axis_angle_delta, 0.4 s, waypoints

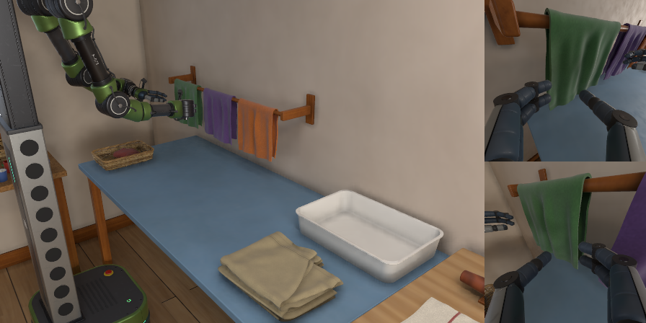R 626 33 270, 72 65 -26, 67 -74 0, 41, tips 0 -30 146, 12 28 147, -12 29 146. L 626 296 267, 76 -59 -26, -61 -79 0, 42, tips 0 30 146, 12 -29 147, -12 -28 147. Base. Camera -348 -1774 811, 54 75 -38, 81 -59 -3

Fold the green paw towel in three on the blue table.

right position: 4.5 2.7 -0.7; gripper: 4.4; thumb: 0.0 -0.1 0.0; index: 0.0 0.1 0.0; middle: 0.0 0.1 0.0
left position: 4.6 -1.7 -1.3; rotation: -0.74 0.46 -0.49 0.1; gripper: 4.4; thumb: 0.0 0.1 0.0; index: 0.0 -0.1 0.0; middle: 0.0 -0.1 0.0
base: 0.0 0.0 0.0
